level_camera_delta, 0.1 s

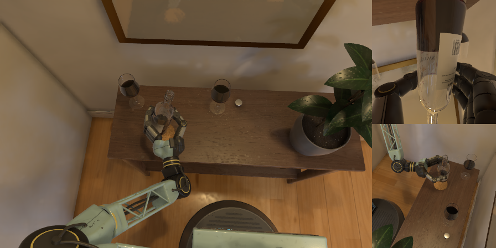R -107 903 363, -18 2 98, -95 -25 -17, 63, tips 0 -41 175, 30 45 178, 0 45 178, -30 45 178. Camera 1858, -2 94 33, 100 2 0

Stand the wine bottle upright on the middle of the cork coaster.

R492514489502499485485t500528492i500484497m500484497r500483497
